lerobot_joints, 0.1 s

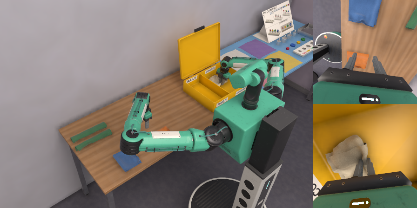R joints 77 62 -94 80 85 -71 -70, 628 -498 21, 6 0 -100, -100 1 -6, 13. L joints 117 65 -119 115 98 -81 -44, 510 347 195, 1 -1 -100, 100 -2 1, 50. Torso joints 619. Base. Camera -554 1061 1519, 59 -45 -67, -62 -79 -1
{"right_j1.pos": 77.1, "right_j2.pos": 62.0, "right_j3.pos": -93.5, "right_j4.pos": 80.1, "right_j5.pos": 85.0, "right_j6.pos": -71.0, "right_j7.pos": -70.1, "right_grip.pos": 11, "left_j1.pos": 117.2, "left_j2.pos": 64.5, "left_j3.pos": -119.1, "left_j4.pos": 115.1, "left_j5.pos": 98.4, "left_j6.pos": -80.6, "left_j7.pos": -43.8, "left_grip.pos": 46, "t1.pos": 618.7, "forward.pos": 0.0, "left.pos": 0.0, "turn_left.pos": 0.0}

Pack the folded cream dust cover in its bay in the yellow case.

{"right_j1.pos": 76.9, "right_j2.pos": 61.3, "right_j3.pos": -93.5, "right_j4.pos": 79.0, "right_j5.pos": 85.2, "right_j6.pos": -70.9, "right_j7.pos": -71.1, "right_grip.pos": 6, "left_j1.pos": 117.2, "left_j2.pos": 64.4, "left_j3.pos": -119.1, "left_j4.pos": 115.0, "left_j5.pos": 98.5, "left_j6.pos": -80.6, "left_j7.pos": -43.9, "left_grip.pos": 46, "t1.pos": 618.4, "forward.pos": 0.1, "left.pos": 0.0, "turn_left.pos": 0.0}
